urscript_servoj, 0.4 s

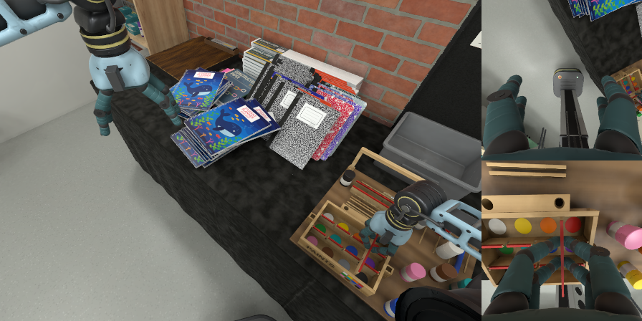R joints -48 60 20 118 -123 75 -21, 268 -427 81, -4 0 -100, -81 -59 3, 0, tips 19 -6 130, 19 7 131, -19 8 131, -19 -6 131. L joints 110 26 -94 82 -73 97 -34, 503 96 426, 0 0 -100, 0 -100 0, 112, tips 19 66 131, 19 -66 131, -19 -66 131, -19 66 131. Torso joints 764. Base. Camera 127 -18 718, 62 -13 -78, -21 -98 0
servoj([-0.8381, 1.0467, 0.3444, 2.0508, -2.1467, 1.3097, -0.3667]) # right
rq_move(255) # right
set_thumb([0.019, -0.006, 0.130]) # right
set_index([0.019, 0.007, 0.131]) # right
set_middle([-0.019, 0.008, 0.131]) # right
set_ring([-0.019, -0.006, 0.131]) # right
servoj([1.9276, 0.4604, -1.6424, 1.4373, -1.2656, 1.7002, -0.5857]) # left
rq_move(0) # left
set_thumb([0.019, 0.066, 0.131]) # left
set_index([0.019, -0.066, 0.131]) # left
set_middle([-0.019, -0.066, 0.131]) # left
set_ring([-0.019, 0.066, 0.131]) # left
set_torso([0.764])
set_base([0.000, 0.000, 0.0000])

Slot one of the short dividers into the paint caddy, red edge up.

servoj([-0.8408, 1.0420, 0.3297, 2.0567, -2.1785, 1.2950, -0.3509]) # right
rq_move(254) # right
set_thumb([0.019, 0.012, 0.120]) # right
set_index([0.019, -0.023, 0.111]) # right
set_middle([-0.019, -0.022, 0.110]) # right
set_ring([-0.019, 0.022, 0.111]) # right
set_base([0.000, 0.000, 0.0006])
